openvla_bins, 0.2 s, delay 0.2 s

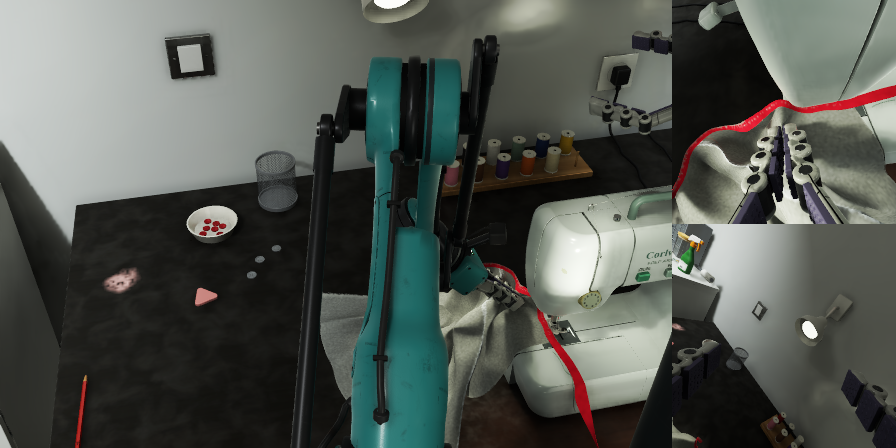R 367 -203 1014, -76 -34 55, 57 -74 34, 116. L 277 117 1214, 70 44 56, 22 61 -76, 2. Camera 1709, -2 -78 -63

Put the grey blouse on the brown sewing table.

128 128 128 128 128 128 255 110 114 132 128 122 124 0
